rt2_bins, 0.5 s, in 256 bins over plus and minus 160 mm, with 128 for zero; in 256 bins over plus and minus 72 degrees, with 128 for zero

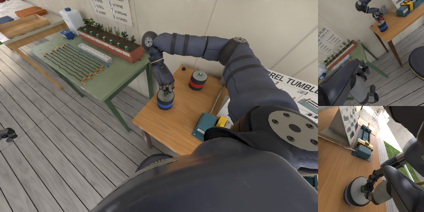R 427 -220 984, 0 0 -100, -99 -16 0, 22, tips 15 26 124, 23 63 126, 6 63 125, -10 43 56, -22 42 51. L 390 401 1040, 0 0 -100, -50 86 0, 21, tips 17 -22 106, 17 -73 107, 6 -43 74, -10 -40 66, -22 -39 59. Base. Camera 112 -29 1409, 47 -22 -85, -43 -90 0

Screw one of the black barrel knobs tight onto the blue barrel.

0 128 128 125 128 128 150 236 128 128 128 128 128 128 128 128 128 128 128 128 128 128 128 128 128 128 128 128 128 198 128 128 128 128 128 128 128 128 128 128 128 128 128 128 128 128 128 128
